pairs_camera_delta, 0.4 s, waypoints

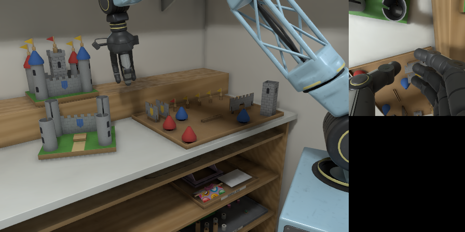R -184 -147 1120, 8 90 44, -32 -39 86, 21, tips 0 -24 176, 30 21 178, 0 21 178, -30 20 178. Camera 455, -2 -94 -34

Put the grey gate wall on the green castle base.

position x=+142 y=-18 z=+50 rotation rx=+2.1 ry=-4.3 rz=-6.8 grip=+1 thumb thumb_x=+0 thumb_y=-1 thumb_z=+0 index index_x=+0 index_y=+0 index_z=+0 middle middle_x=+0 middle_y=+0 middle_z=+0 ring ring_x=+0 ring_y=+0 ring_z=+0
